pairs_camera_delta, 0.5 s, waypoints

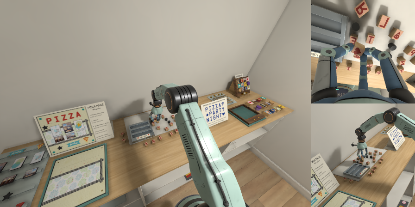R 11 134 892, 0 79 62, 99 -8 11, 19, tips 0 -34 147, 7 6 147, -8 6 147. Base. Camera 736, 0 -79 -62

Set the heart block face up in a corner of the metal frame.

position x=-53 y=-4 z=+6 rotation rx=+0.1 ry=-43.0 rz=-33.5 grip=-15 thumb thumb_x=+0 thumb_y=+9 thumb_z=-2 index index_x=-1 index_y=-6 index_z=-2 middle middle_x=+2 middle_y=-5 middle_z=-2
